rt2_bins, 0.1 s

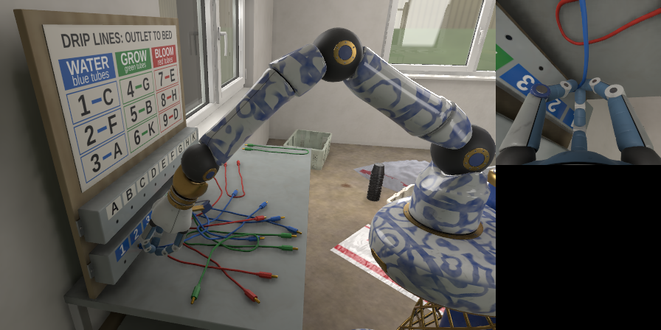R 711 -85 67, 45 -18 -87, 2 98 -20, 5, tips 0 -10 145, 10 7 146, -5 7 144. Base. Camera 608 530 529, -16 -90 -40, -98 18 0

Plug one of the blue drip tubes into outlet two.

0 131 128 128 128 128 128 255 128 128 128 128 128 128 128 128 128 128 128 128
